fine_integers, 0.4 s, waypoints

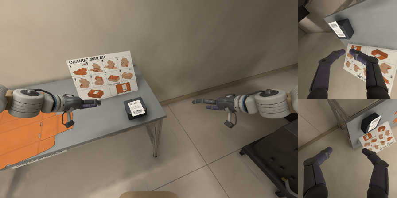R 472 -250 999, 58 46 -67, -10 86 50, 79, tips 0 -48 146, 0 48 147. L 474 246 1000, 59 -46 -67, 11 86 -49, 10, tips 0 13 146, 0 -13 147. Base. Head 0 45. Camera 100 0 1411, 71 0 -71, 0 -100 0
47207,-24974,99891,847,24100,6943,7896,0,-4804,14621,0,4752,14677,47399,24587,99986,-817,24094,-6859,969,0,1343,14569,0,-1286,14661,0,0,0,-13,7837

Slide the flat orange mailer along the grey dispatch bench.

47209,-25001,96014,848,24100,6945,7885,0,-4792,14622,0,4798,14659,47397,24587,96142,-824,24100,-6861,976,0,1367,14578,0,-1375,14679,0,0,0,-4,7838
